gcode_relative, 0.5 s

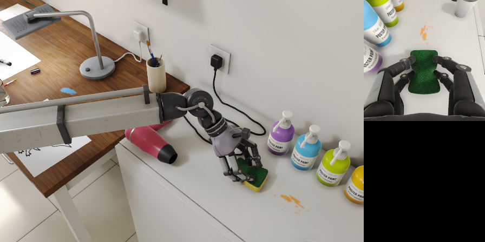R 87 -980 839, -40 -57 -72, -82 58 0, 34, tips 19 -25 147, 18 25 146, -18 25 147, -18 -27 147. Camera -444 -778 1611, 69 -2 -73, -5 -100 -1

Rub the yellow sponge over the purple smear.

G91 G1 X16.3 Y-41.1 Z-12.4 A3.7 B-2.3 C-0.1 S35.2
M100 (ring) 0.0 1.6 -0.8
